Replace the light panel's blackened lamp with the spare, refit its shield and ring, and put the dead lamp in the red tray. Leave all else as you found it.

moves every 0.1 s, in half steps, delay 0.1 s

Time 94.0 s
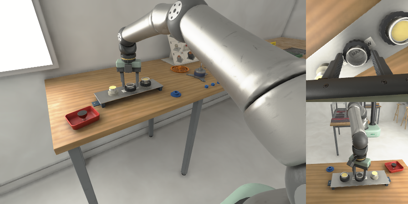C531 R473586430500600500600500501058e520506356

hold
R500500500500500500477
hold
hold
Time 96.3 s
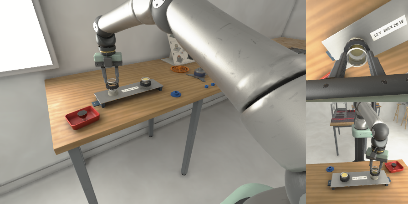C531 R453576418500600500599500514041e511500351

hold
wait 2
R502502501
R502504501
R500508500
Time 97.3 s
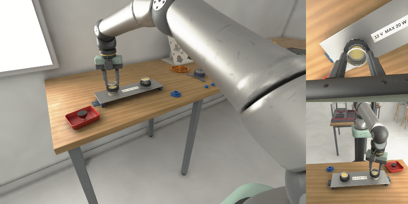C531 R454579418500600500599500513041e511501351

R499512502
R499510502
R500510500
R501510498
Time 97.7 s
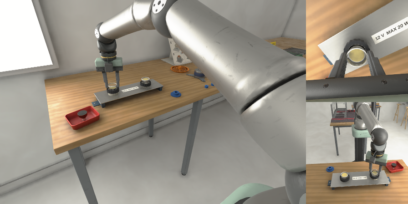C531 R454581419500600500599500513041e510502352

R500510500
R500508500
R500504500
hold
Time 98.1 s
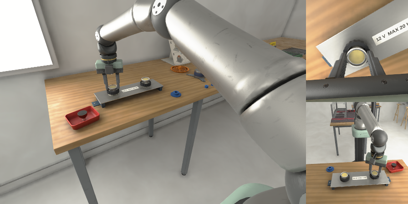C531 R454583419500600500599500513041e511503352

R500502500500500500500
hold
hold
R500502500500500500527
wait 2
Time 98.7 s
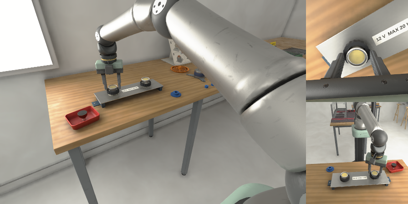C531 R454583419500600500599500513066e511503352

hold
R500508500
R500526500
R500528500
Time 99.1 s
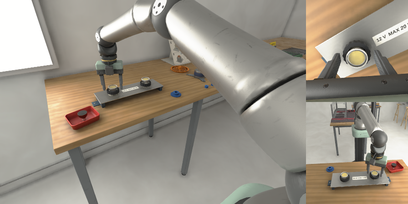C531 R454585419500600500599500513068e511503352

R501514498
hold
R500500500
hold
R500500500500500500460
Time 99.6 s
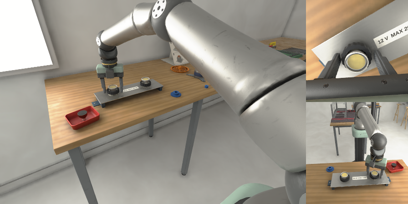C531 R454588418500600500599500513068e511505352

R500500500500500500460
R500500500500500500460
R502500501500500500490
R502500501500500500490
R502500501500500500490
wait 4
R502500501500546500500
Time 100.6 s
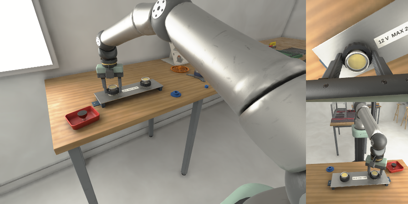C531 R453588418500600500599500514057e510505352

R502502501500594500500
R502502501500610500500
R502502501500610500500
R502502501500608500500
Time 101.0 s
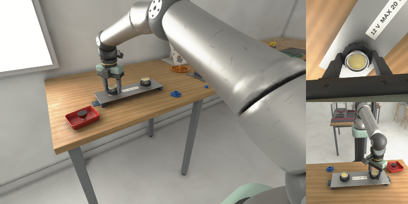C531 R453588418500600500591500459057e508504351

R502502501500608500500
R502502501500610500500
R502502501498610499500
R502502501498610499500
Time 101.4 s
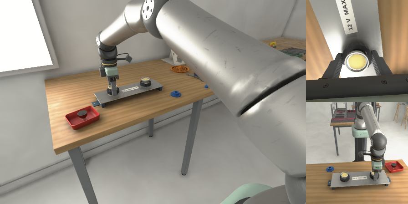C531 R453588418499600500530500405057e505502349

R503502499499608497500
R503502499498608499500
R503502499498610499500
R503502499498608499500
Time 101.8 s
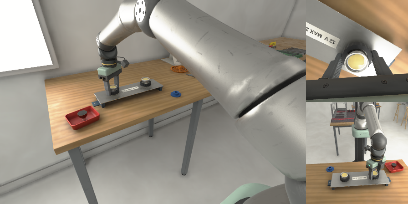C531 R453588419500600500449500414057e502502347

R503502499498608499500
R503502499498608499500
R501502498500608500500
R501502498500610500500
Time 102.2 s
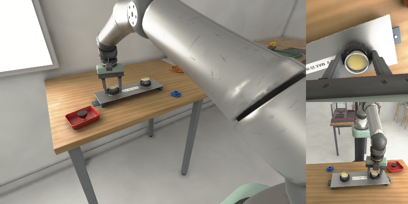C531 R453588419500600500402500480057e498502345

R501502498500610500500
R501502498500608500500
R501502498500608500500
R500502500500608500500
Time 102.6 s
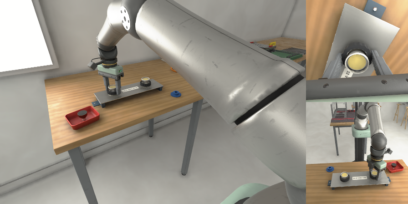C531 R454588419500600500420500559057e495502343

R500502500500610500500
R500502500500610500500
R500502500500608500500
R500502500500608500500
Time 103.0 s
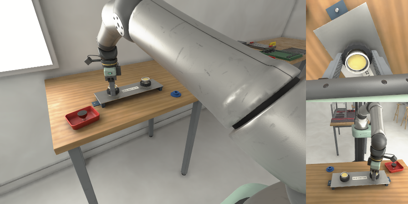C531 R454588418500600500491500600057e491503341

R500500500500600500500
R500500500500562500500
hold
R499500502500502500500
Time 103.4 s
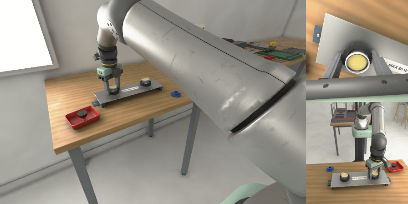C531 R454588418500600500555500583057e489504339

hold
hold
R499500502500500500510
hold
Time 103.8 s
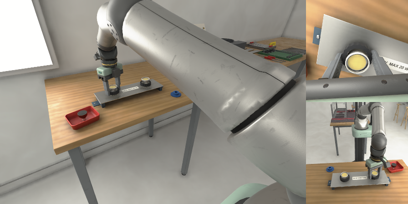C531 R454588418500600500556500583057e489504339

hold
hold
R500500500500492500500
R500500500500454500500
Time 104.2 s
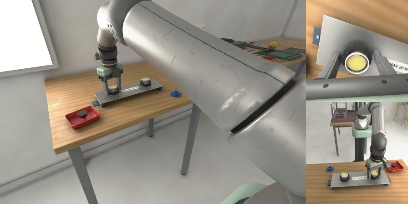C531 R454588419500600500556500583067e489505339

R500498500500412500500
R501498498500394500500
R501498498500392500500
R500500500500392500500
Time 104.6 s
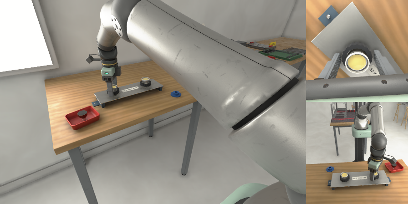C531 R454588418500600500493500600067e491503340

R499500502499392502500
R500500500499392502500
R502500501500392500500
R500500500500392500500
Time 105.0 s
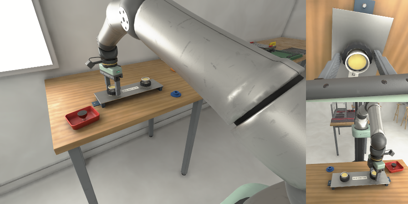C531 R454588418500600500422500562067e494502342

R500500500500392500500
R500500500500392500500
R500500500500390500500
R500500500500390500500
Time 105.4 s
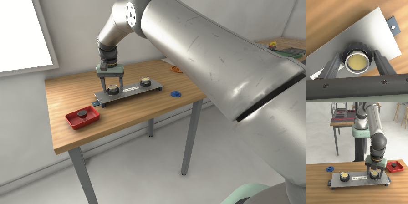C531 R454588419500600500401500483067e498502345

R500500500500392500500
R498500499500392500500
R501500498500392500500
R501500498500392500500
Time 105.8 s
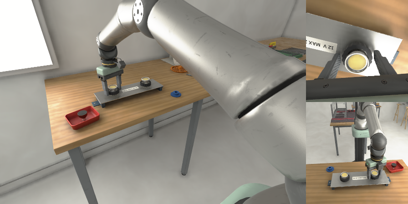C531 R454588419500600500447500415067e501502347

R500500500500392500500
R500502500500392500500
R500502500500392500500
R500500500500392500500
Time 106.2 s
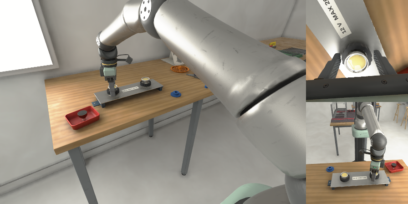C531 R454588418500600500527500404067e504502349

R500500500500392500500
R500500500500392500500
R500500500500392500500
R502500501499392502500
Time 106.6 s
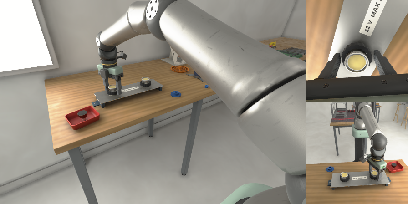C531 R454588418500600500590500456067e507504351

R500500500499398502500
R500500500500438500500
R498500499500480500500
hold
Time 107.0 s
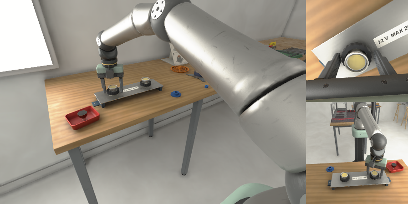C531 R454588418500600500599500513067e510505352

R500502500500500500460
R500500500500500500460
R500500500500500500460
R502500501500502500490
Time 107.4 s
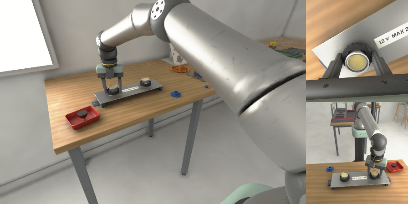C531 R453588418500600500599500514057e510505352

R502500501500508500490e505502503
R502500501500546500490e501498498
R500500500500588500500
R500500500500606500500
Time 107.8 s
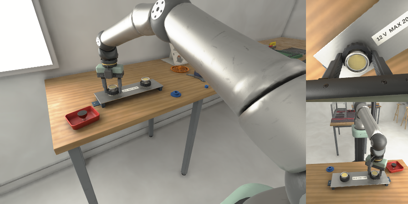C531 R453588418500600500599500489057e510505352

R502500501500608500500
R502500501501608498500
R502500501501610498500
R502500501500610500500
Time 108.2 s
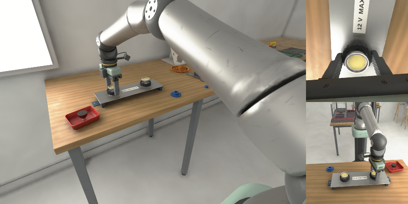C531 R453588418500600500558500419057e507503350

R502500501500608500500
R502500501498608499500
R502500501498608499500
R503500499498610499500
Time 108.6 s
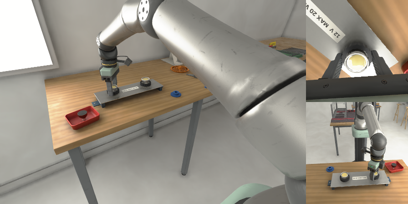C531 R453588419500600500479500402057e504502348

R503500499498610499500
R503500499498608499500
R503500499498608499500
R503500499498608499500
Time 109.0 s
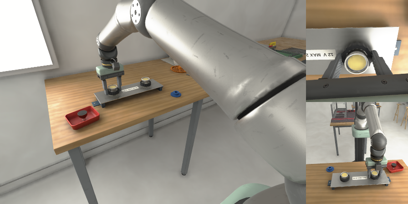C531 R453588419500600500413500450057e500502346

R503500499500608500500
R501500498500610500500
R501500498500610500500
R500500500500608500500
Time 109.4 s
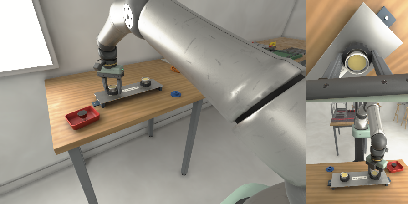C531 R454588419500600500405500532057e496502344

R500500500500608500500
R500500500500608500500
R500498500500608500500
R500498500500610500500
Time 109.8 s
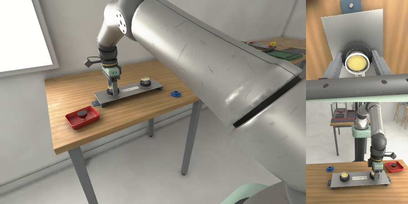C531 R454589418500600500460500592057e493503342

R500498500500608500500
R500498500500608500500
R500498500500602500500
R500498500500562500500
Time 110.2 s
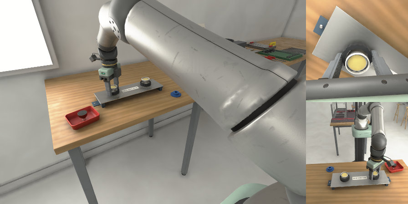C531 R454589418500600500541500591057e490504340

R500498500500520500500
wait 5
R500496500
hold
hold
R500496500500500500510
hold
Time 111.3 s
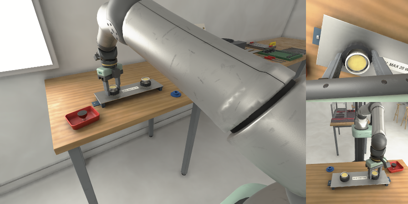C531 R454589418500600500556500583057e489504339

hold
hold
R500502500500476500500
R500502500500432500500
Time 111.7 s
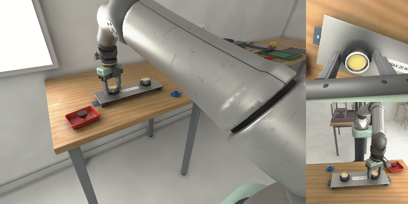C531 R454588418500600500556500583067e489504339

R502500501500400500500
R502500501500392500500
R500500500500392500500
R500500500498392499500
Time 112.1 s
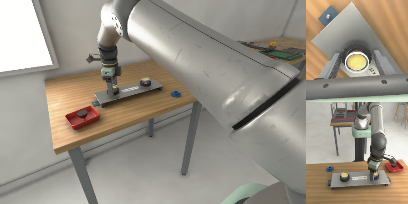C531 R454588419500600500494500600067e491503341

R500500500498392499500
R500502500500392500500
R500500500500392500500
R501500498500390500500
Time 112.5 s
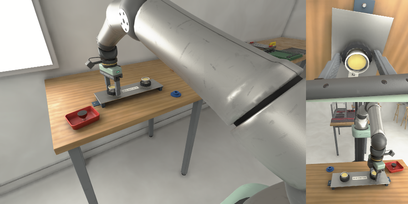C531 R454588419500600500422500562067e495502343

R500500500500390500500
R500500500500392500500
R500500500500392500500
R500500500500392500500
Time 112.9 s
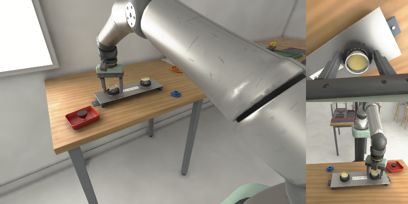C531 R454588419500600500401500483067e498502345

R500500500500392500500
R500500500500392500500
R500500500500392500500
R500500500500392500500
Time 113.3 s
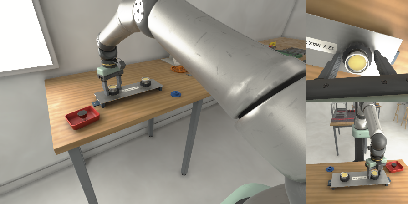C531 R454588419500600500446500416067e502502347

R500500500500392500500
R501500498500392500500
R500500500500392500500
R500500500500390500500
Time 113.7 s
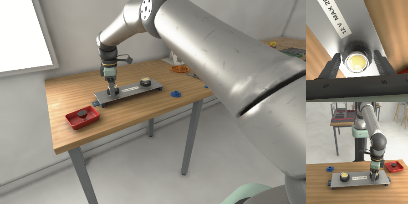C531 R454588419500600500527500404067e505502349

R500500500500392500500
R500500500500392500500
R500500500500392500500
R500500500500392500500
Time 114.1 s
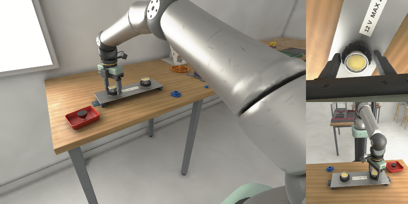C531 R454588419500600500590500456067e508504351

R500500500500416500500
R500502500500460500500
hold
hold
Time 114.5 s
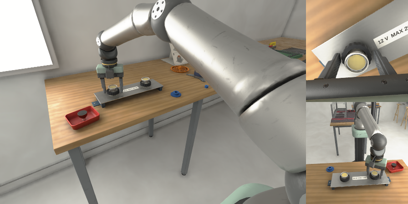C531 R454588419500600500599500513067e510505352

R500500500500502500460
R500500500500502500460
R500500500500500500460
R502500501500500500490
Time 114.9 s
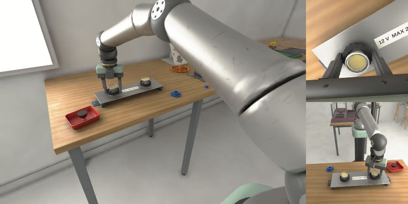C531 R453588418500600500599500513057e510505352

R502500501500524500490
R502500501500570500490
R502500501500600500500
R502500501500608500500
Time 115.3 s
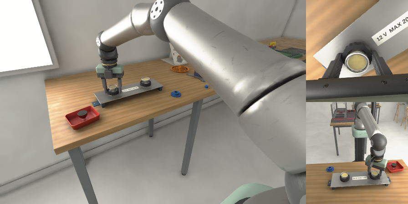C531 R453588418500600500599500489057e509505352

R502500501500608500500
R502500501500608500500
R502500501501608498500e492496494
R502500501501608498500
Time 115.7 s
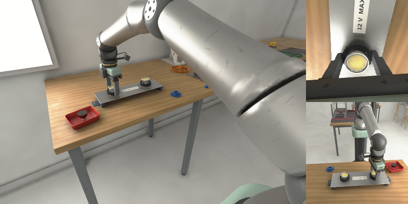C531 R453588418500600500559500419057e506503350

R502500501500608500500
R502498501500608500500
R502498501498608499500
R502498501498608499500
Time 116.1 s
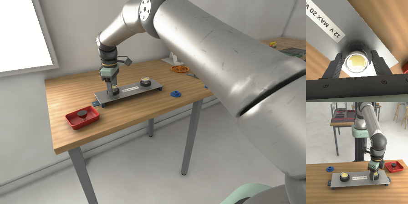C531 R453588419500600500480500402057e504502348

R503498499498606499500
R503498499498608499500
R503498499498608499500
R503498499500608500500
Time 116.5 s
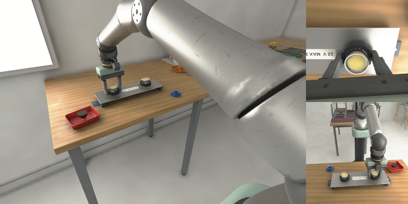C531 R453589419500600500414500449057e500502346

R503498499500608500500
R500498500500608500500
R500498500500608500500
R500498500500608500500
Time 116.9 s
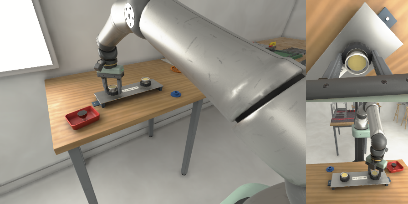C531 R454589419500600500404500529057e497502344

R500498500500608500500
R500498500500608500500
R500498500500590500500
R500498500500560500500
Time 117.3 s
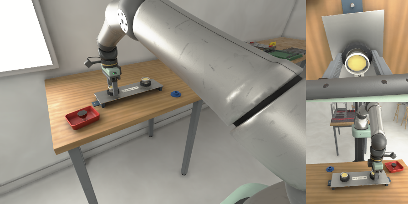C531 R454589419500600500457500590057e493503342

R500498500500542500500
R500498500500536500500
R500498500500534500500
R500498500500534500500
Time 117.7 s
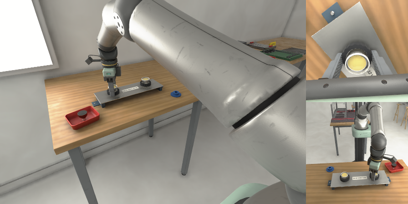C531 R454589418500600500494500600057e492503341

R500498500500536500500
R500498500500538500500
R500498500500532500500
R502498501500524500500
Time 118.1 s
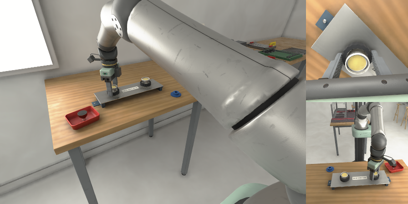C531 R454589418500600500519500598057e491503340

R500500500500494500500
hold
R500500500500492500500
hold
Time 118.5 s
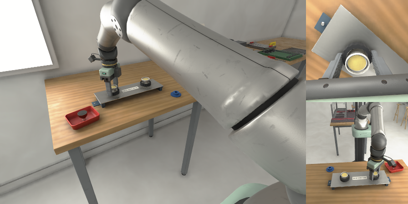C531 R454589418500600500524500597056e491503340

hold
R500500500500494500524
R500498500
R500488500
R500476500
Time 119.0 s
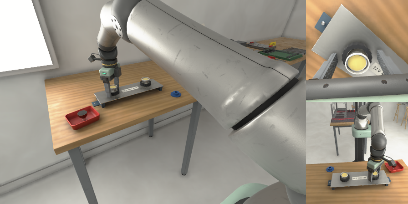C531 R454588418500600500522500598080e491503340

R500464500
R501452498500500500530
R504430491
R510412483
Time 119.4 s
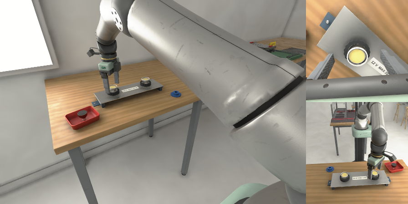C531 R454581418500600500521500598109e491500339

R519412469
R527422458
R526440459
R521460470
